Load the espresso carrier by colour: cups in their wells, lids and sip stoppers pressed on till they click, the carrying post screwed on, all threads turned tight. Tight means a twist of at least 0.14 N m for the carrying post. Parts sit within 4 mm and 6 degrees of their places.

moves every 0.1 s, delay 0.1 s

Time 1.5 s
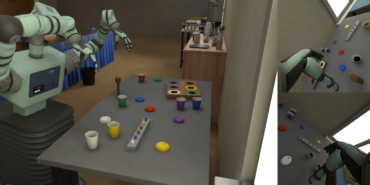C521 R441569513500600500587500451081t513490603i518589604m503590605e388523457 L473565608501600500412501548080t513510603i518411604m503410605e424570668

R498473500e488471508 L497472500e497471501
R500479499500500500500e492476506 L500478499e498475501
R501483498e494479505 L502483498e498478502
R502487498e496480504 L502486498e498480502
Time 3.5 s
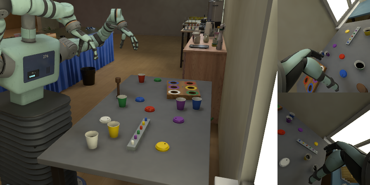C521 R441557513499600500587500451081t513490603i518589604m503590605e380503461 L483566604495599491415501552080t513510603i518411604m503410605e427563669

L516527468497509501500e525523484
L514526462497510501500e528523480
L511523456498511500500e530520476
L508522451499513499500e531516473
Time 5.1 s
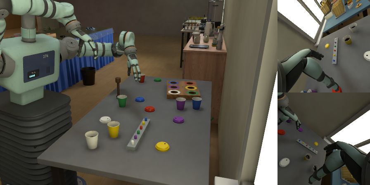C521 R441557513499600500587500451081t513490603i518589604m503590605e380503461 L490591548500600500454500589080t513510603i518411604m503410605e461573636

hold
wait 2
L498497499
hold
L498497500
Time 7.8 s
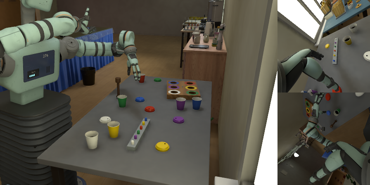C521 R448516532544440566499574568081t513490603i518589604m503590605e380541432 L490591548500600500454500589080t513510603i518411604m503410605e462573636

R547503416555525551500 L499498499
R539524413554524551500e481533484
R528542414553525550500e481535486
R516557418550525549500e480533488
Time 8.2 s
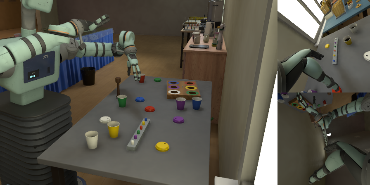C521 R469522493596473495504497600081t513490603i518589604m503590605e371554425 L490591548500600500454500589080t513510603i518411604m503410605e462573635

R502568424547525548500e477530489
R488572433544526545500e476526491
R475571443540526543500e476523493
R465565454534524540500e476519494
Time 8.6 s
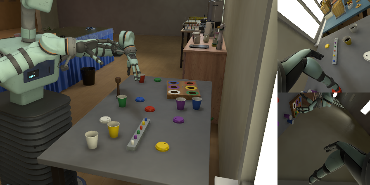C521 R469550463584545469551456574081t513490603i518589604m503590605e363564422 L490591548500600500454500589080t513510603i518411604m503410605e462573635

R459558465529521536500e477515496
R457549474524519532500e479513497
R458539482520516528500e482510498
R461530488516513524500e485508499
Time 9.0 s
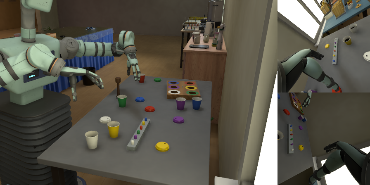C521 R451578447537591482590471532081t513490603i518589604m503590605e352571420 L490591548500600500454500589080t513510603i518411604m503410605e462573635

R467522491512511520500e489505499
R473516494508508516500e493504500
R481510497505505511500e495503500
R489504499503503506500e498501500
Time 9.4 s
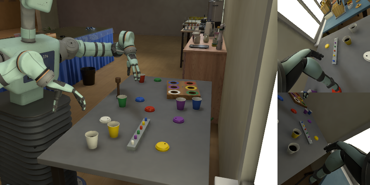C521 R436590444506600497599495513081t513490603i518589604m503590605e346573419 L490591548500600500454500589080t513510603i518411604m503410605e462573635

R494501500e501502500
R498499500
hold
hold
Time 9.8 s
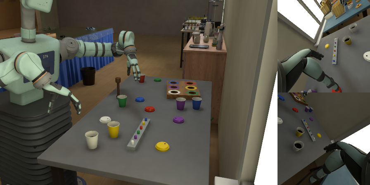C521 R433591443500600500599500510081t513490603i518589604m503590605e344574419 L490591548500600500454500589080t513510603i518411604m503410605e462573635

hold
hold
R498498501
R498497501
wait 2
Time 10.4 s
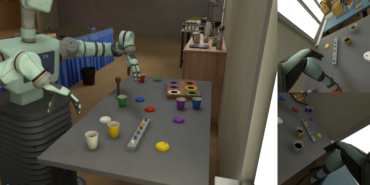C521 R433591443500600500599500510081t513490603i518589604m503590605e344573419 L490591548500600500454500589080t513510603i518411604m503410605e462573635

hold
B500501497
B498506489
B496514476
B494522463
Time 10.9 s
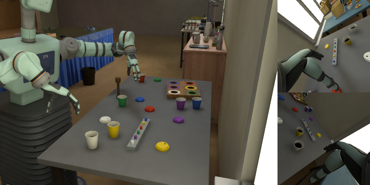C521 R431591443500600500600500509081t513490603i518589604m503590605e342573420 L490591546500600500456500590080t513510603i518411604m503410605e463573635

B493528451
B492533441
B491538434
B490540430
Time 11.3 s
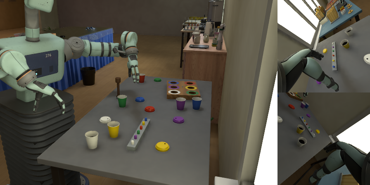C521 R417591444500600500600500494081t513490603i518589604m503590605e326573434 L490591539500600500469500595080t513510603i518411604m503410605e476573629

B490541427
B491541428
B491540431
B492536437
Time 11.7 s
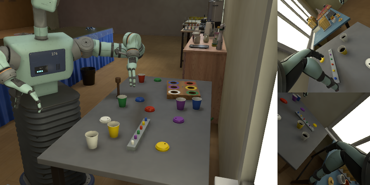C521 R397591450500600500596500473081t513490603i518589604m503590605e306573460 L489591526500600500491500600080t513510603i518411604m503410605e495573617

B493531445
B494525456
B495518468
B497510481
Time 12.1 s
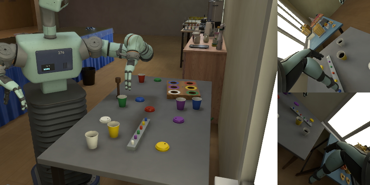C521 R383591457500600500590500457081t513490603i518589604m503590605e294573482 L486591516499600500508500600080t513510603i518411604m503410605e508573605

hold
hold
hold
hold
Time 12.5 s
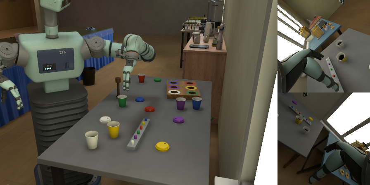C521 R379591458500600500589500454081t513490603i518589604m503590605e292573487 L485591514500600500511500599080t513510603i518411604m503410605e510573602

hold
hold
hold
hold
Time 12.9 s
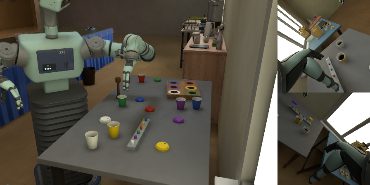C521 R379591458500600500589500454081t513490603i518589604m503590605e292573487 L485591514500600500511500599080t513510603i518411604m503410605e510573602

hold
hold
Li501500500
Lm501500500
Li502500500m502500500
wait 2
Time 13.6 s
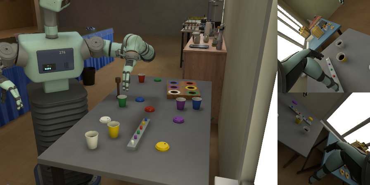C521 R379591458500600500589500454081t513490603i518589604m503590605e292573487 L485591514500600500511500599080t513510603i520411604m505410605e510573602

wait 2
L505500505t500499500i500503501m500501500
L512503511t500496501i500506501m500505500
L522506518t500495501
L531509525t500496501m500505500
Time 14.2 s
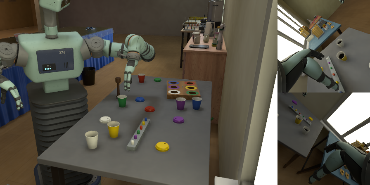C521 R379591458500600500589500454081t513490603i518589604m503590605e292573487 L487592516500600500511500599080t513509604i520414605m505412605e510573605

L536513529t500490502i500503501e497503534
L538515530t500498500i501500500e495506533
L539517530i500499500e494507530
L539519530t500503499i500499499e493509527
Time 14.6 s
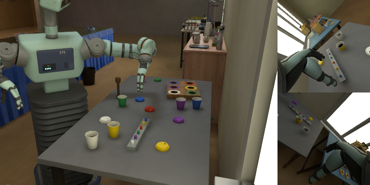C521 R379591458500600500589500454081t513490603i518589604m503590605e292573487 L503598527499600500511501599071t513501605i520418606m505417605e509574621

L538520530
L538520530
L538521530
L537520529
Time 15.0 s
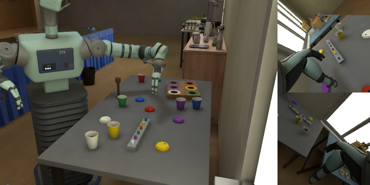C521 R379591458500600500589500454081t513490603i518589604m503590605e292573487 L520607540499600500511501599074t513504604i520417605m505417605e505578632

L538519530
L538518530
L538517530e498513498
L537516529
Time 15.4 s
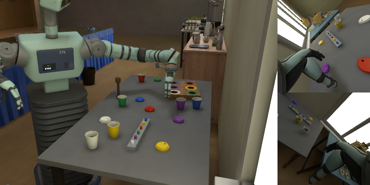C521 R379591458500600500589500454081t513490603i518589604m503590605e292573487 L540617555499600500511500599074t513504604i520417605m505417605e503584636

L532514525
L526511520
L517507514
L509502508
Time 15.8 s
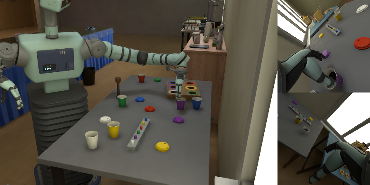C521 R380591458500600500589500454081t513490603i518589604m503590605e292573487 L553623565499600500511500599074t513504604i520417605m505417605e503586634

L503500503
hold
L499498500
hold
